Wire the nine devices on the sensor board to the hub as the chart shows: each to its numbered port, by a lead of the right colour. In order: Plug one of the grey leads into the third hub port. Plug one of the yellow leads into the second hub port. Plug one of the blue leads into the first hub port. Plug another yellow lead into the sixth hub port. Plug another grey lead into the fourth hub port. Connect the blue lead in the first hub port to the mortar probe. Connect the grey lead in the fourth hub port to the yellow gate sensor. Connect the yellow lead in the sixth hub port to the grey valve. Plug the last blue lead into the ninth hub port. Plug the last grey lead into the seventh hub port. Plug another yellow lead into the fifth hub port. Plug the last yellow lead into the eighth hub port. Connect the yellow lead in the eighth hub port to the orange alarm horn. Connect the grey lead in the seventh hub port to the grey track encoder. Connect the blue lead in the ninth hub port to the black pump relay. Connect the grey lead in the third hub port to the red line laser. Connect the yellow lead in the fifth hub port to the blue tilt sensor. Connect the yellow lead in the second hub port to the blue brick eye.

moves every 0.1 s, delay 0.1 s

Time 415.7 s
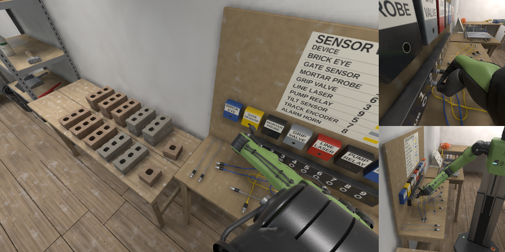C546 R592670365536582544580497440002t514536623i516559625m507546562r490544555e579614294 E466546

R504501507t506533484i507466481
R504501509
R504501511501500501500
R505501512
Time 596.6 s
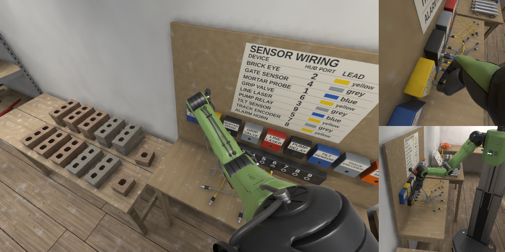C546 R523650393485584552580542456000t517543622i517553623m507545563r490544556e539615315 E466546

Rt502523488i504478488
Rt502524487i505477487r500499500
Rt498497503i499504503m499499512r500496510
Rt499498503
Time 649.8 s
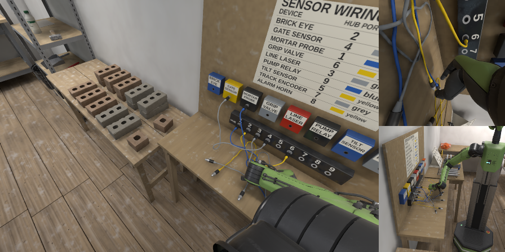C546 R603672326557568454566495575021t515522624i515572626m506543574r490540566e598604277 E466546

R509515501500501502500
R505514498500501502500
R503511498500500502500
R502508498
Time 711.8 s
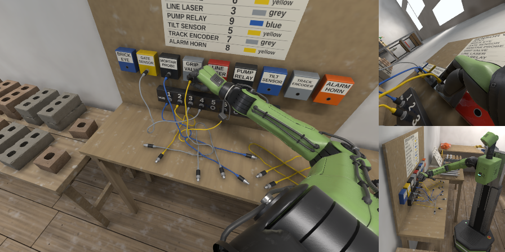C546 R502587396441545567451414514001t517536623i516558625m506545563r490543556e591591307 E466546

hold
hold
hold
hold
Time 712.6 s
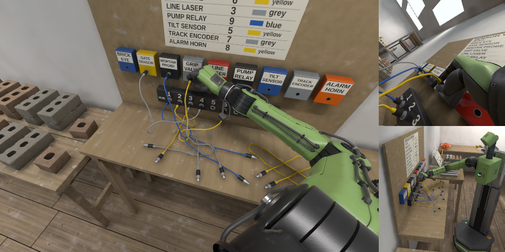C546 R502587396441545567451414514001t517536623i516558625m506545563r490543556e591591307 E466546

hold
hold
hold
hold
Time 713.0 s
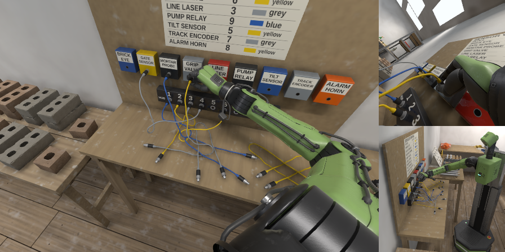C546 R502587396441545567451414514001t518536623i516558625m506545563r490543556e591591307 E466546

hold
hold
hold
hold
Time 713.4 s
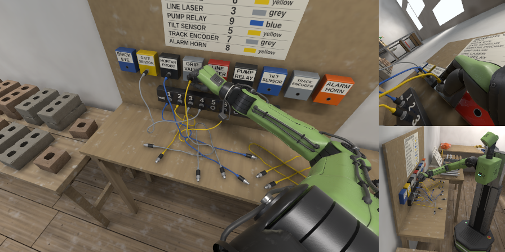C546 R502587396441545567451414514001t518536623i516558625m506545563r490543556e591591307 E466546

hold
hold
Rt507533483i508466481
hold
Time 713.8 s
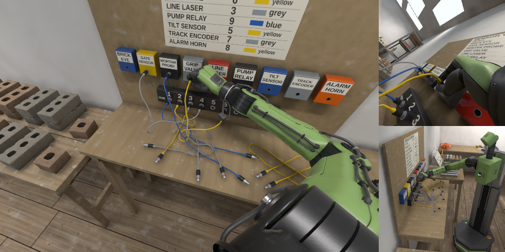C546 R502587396441545567451414514001t518536623i516558625m506545563r490543556e591591307 E466546

hold
hold
hold
hold
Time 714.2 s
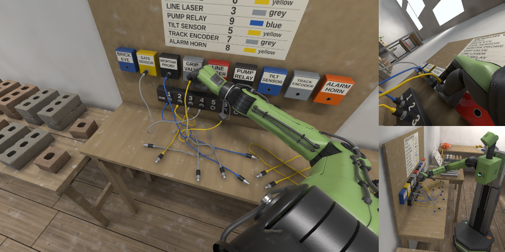C546 R502587396441545567451414514001t518536623i516558625m506545563r490543556e591591307 E466546

hold
hold
hold
hold
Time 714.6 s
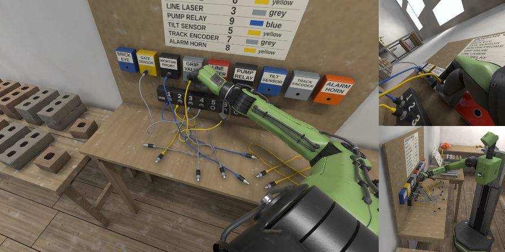C546 R502587396441545567451414514001t518536623i516558625m506545563r490543556e591591307 E466546

hold
hold
hold
hold
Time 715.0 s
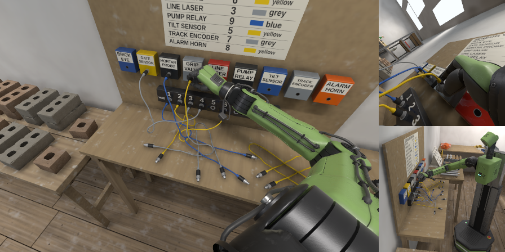C546 R502587396441545567451414514001t518536623i516558625m506545563r490543556e591591307 E466546

hold
hold
hold
hold
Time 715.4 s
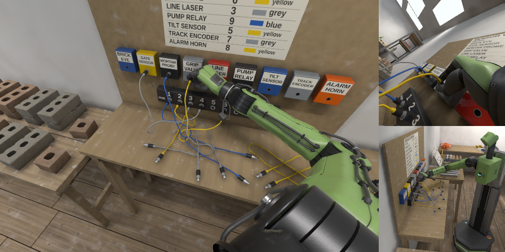C546 R502587396441545567451414514001t518536623i516558625m506545563r490543556e591591307 E466546

hold
hold
hold
hold
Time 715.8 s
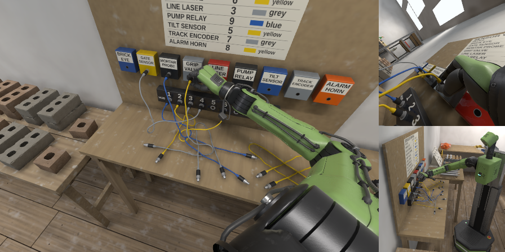C546 R502587396441545567451414514001t518536623i516558625m506545563r490543556e591591307 E466546

hold
hold
hold
hold
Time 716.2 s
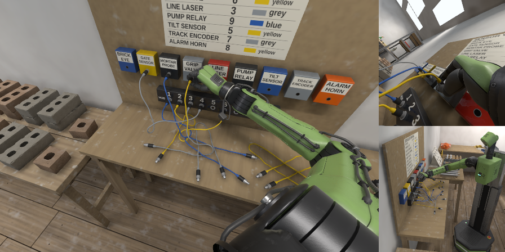C546 R502587396441545567451414514001t518536623i516558625m506545563r490543556e591591307 E466546

hold
hold
Rt508534482
hold
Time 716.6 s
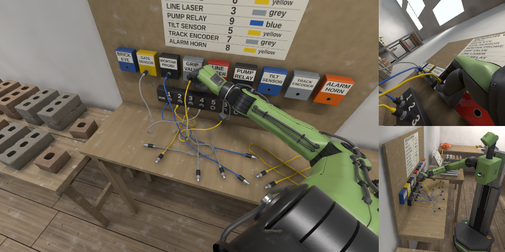C546 R502587396441545567451414514001t518536623i516558625m506545563r490543556e591591307 E466546

hold
hold
hold
hold
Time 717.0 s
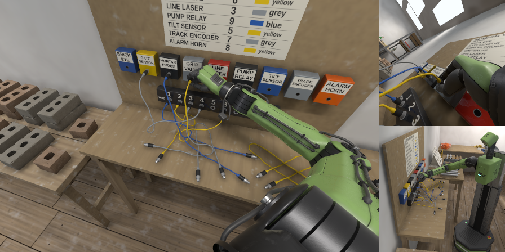C546 R502587396441545567451414514001t519536623i516558625m506545563r490543556e591591307 E466546

hold
hold
hold
hold
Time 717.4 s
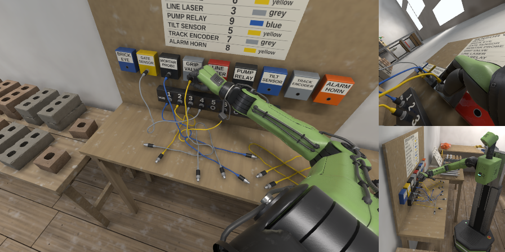C546 R502587396441545567451414514001t519536623i516558625m506545563r490543556e591591307 E466546

hold
hold
hold
hold
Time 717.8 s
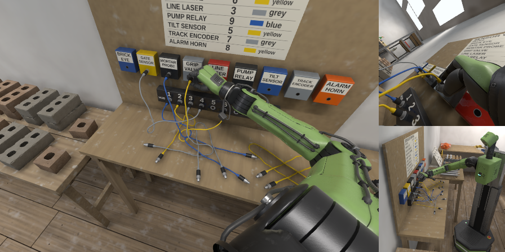C546 R502587396441545567451414514001t519536623i516558625m506545563r490543556e591591307 E466546

hold
hold
hold
hold
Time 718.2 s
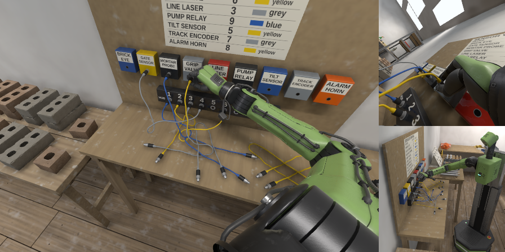C546 R502587396441545567451414514001t519536623i516558625m506545563r490543556e591591307 E466546

hold
hold
hold
hold
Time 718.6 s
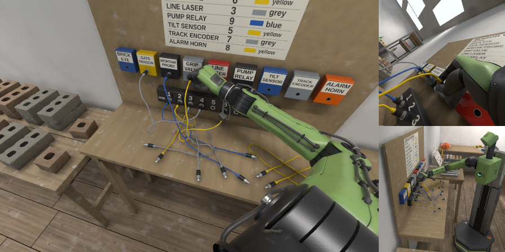C546 R502587396441545567451414514001t519536623i516558625m506545563r490543556e591591307 E466546

hold
hold
hold
hold
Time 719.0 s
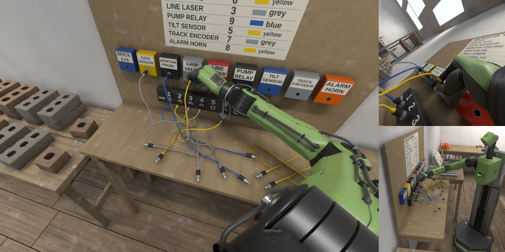C546 R502587396441545567451414514001t519536623i516558625m506545563r490543556e591591307 E466546

hold
hold
hold
hold
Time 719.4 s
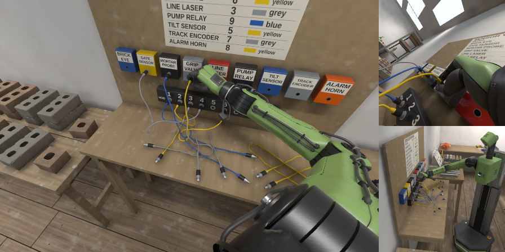C546 R502587396441545567451414514001t519536623i516558625m506545563r490543556e591591307 E466546

hold
hold
hold
hold
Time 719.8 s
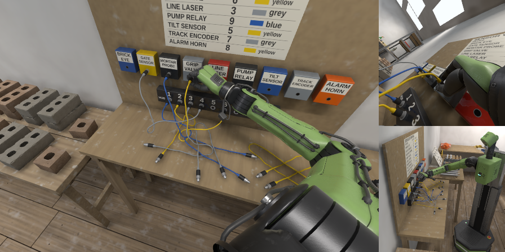C546 R502587396441545567451414514001t519536623i516558625m506545563r490543556e591591307 E466546

hold
hold
hold
hold
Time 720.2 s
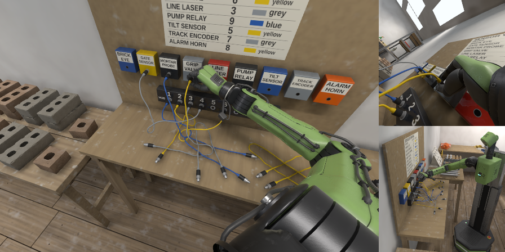C546 R502587396441545567451414514001t519536623i516558625m506545563r490543556e591591307 E466546

hold
hold
hold
hold
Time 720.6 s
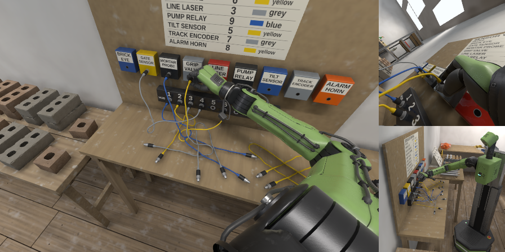C546 R502587396441545567451414514001t519536623i516558625m506545563r490543556e591591307 E466546

hold
hold
hold
hold
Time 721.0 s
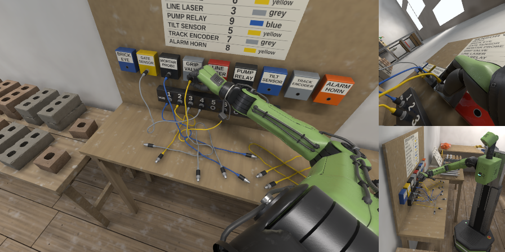C546 R502587396441545567451414514001t519536623i516558625m506545563r490543556e591591307 E466546

hold
hold
hold
hold
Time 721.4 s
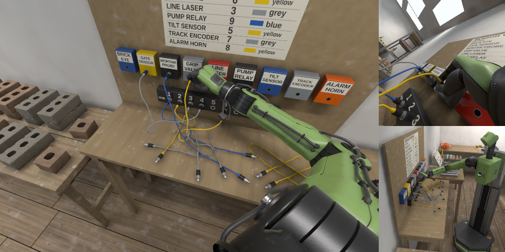C546 R502587396441545567451414514001t519536623i516558625m506545563r490543556e591591307 E466546

hold
hold
hold
hold
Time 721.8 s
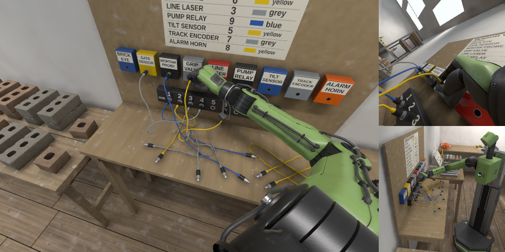C546 R502587396441545567451414514001t519536623i516558625m506545563r490543556e591591307 E466546

hold
hold
hold
hold
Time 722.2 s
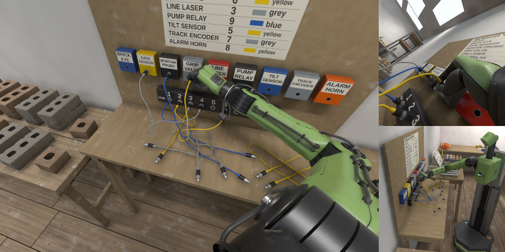C546 R502587396441545567451414514001t519536623i516558625m506545563r490543556e591591307 E466546

hold
hold
hold
hold
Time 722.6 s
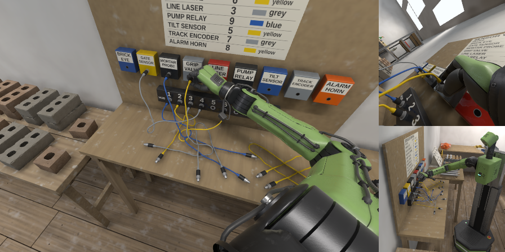C546 R502587396441545567451414514001t519536623i516558625m506545563r490543556e591591307 E466546

hold
hold
hold
Rt508534482i507467482
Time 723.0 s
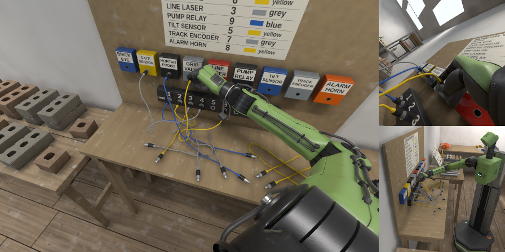C546 R502587396441545567451414514001t519536623i516558625m506545563r490543556e591591307 E466546

hold
hold
hold
hold
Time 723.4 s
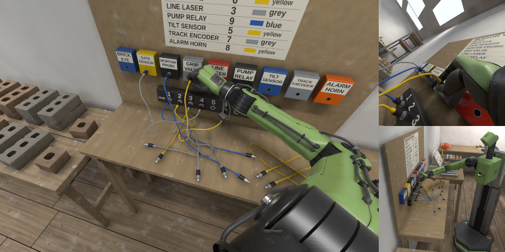C546 R502587396441545567451414514001t519536623i516559625m506545563r490543556e591591307 E466546

hold
Rt508532484i507468483
Rt504516494i503483494
Rt500499500i500501500
Rt500498500i500502500
Rt500498500i500502500
Rt500497500i499503500
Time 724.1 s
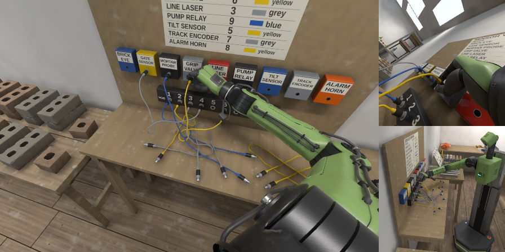C546 R501587396440545567451414514005t519533624i516561626m506545563r490543556e591591308 E466546

Rt499493500i499507500m500500502r500499503
Rt498492500m500500504r500499505
Rt497495501m500499504r500499505
Rm500499507r500499506
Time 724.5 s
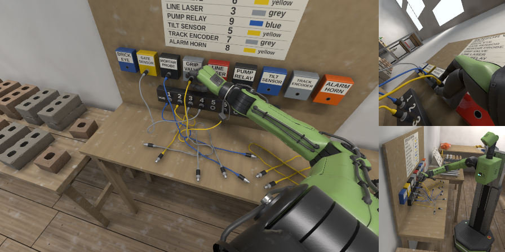C546 R501587396440545566451414514013t518527624i515566626m507545565r490542558e591591308 E466546

Rm500500505r500499505
R501499499499499499500t499501500m500501504r500499504
R503497497498497497500m500500502r500499502
R505495494498495496500m500500502
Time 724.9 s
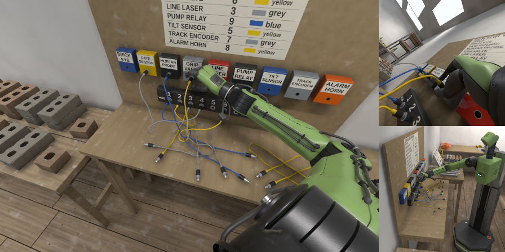C546 R501587396440546566451414515016t515525625i515568626m507544571r490541565e591590308 E466546

R505494494497494496500
R506494493497492495500m500500502
R506496491496490495500
R503496486495487498500
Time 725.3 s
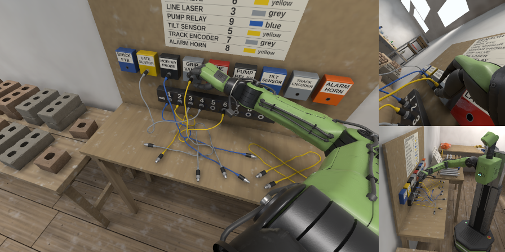C546 R504585393438552558444418513015t515526624i515568626m507544573r490540566e596579309 E466546

R497501479494485502500
R492511473493487502500
R491524471490491500500
R493533475489497497500
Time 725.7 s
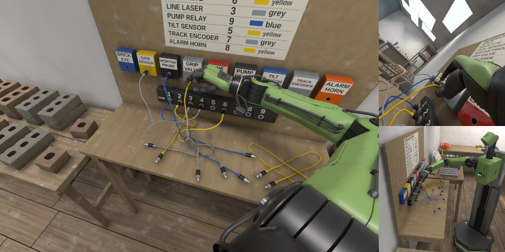C546 R502586384428556541442419509015t515526624i515568626m507543574r490540566e598572309 E466546

R495538481489503494500
R497538486490508492500
R499536489491510491500
R501532491492512490500
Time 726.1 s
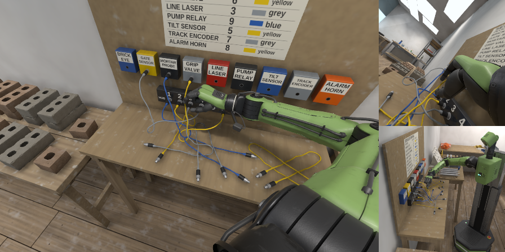C546 R500602375433567533437426523015t515526624i515568626m507543574r490540566e600574307 E466546

R503528492492513490500
R504523493494512492500
R505519493495511493500
R505514493496510493500
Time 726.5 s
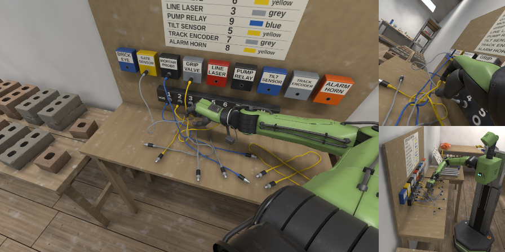C546 R502615371449579535434438542015t515526624i515568626m507543574r490540566e601574305 E466546

R504510494497508494500
R503506496498505496500
hold
hold
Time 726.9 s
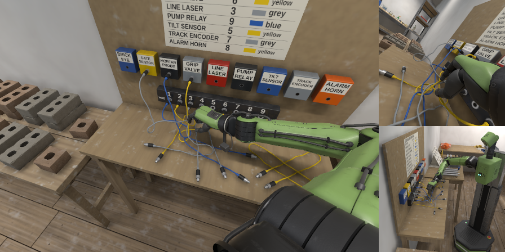C546 R505621369460584537435446553015t515526624i515568626m507543574r490540566e602573304 E466546

hold
hold
hold
hold
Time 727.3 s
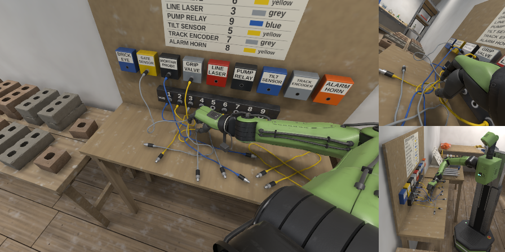C546 R505621369461584537435446553015t515526624i515568626m507543574r490540566e602573304 E466546

hold
R500499500
R500495500e500496500
R499488500e500489499
